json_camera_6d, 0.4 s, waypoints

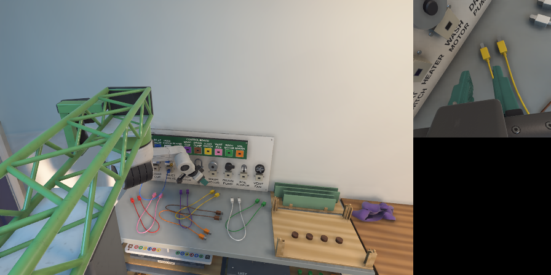R -17 244 1419, 44 53 72, 56 46 -68, 30. Base. Camera 930, 0 -91 -42
{"arm": {"position": [-0.017, 0.244, 1.419], "rotation": [0.699, -0.709, 0.092, 0.562, 0.465, -0.684], "gripper": 0.030}, "base": [0.000, 0.000, 0.000]}

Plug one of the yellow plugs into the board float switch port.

{"arm": {"position": [0.022, 0.288, 1.478], "rotation": [0.597, -0.744, 0.300, 0.700, 0.301, -0.647], "gripper": 0.030}, "base": [0.000, 0.000, 0.000]}
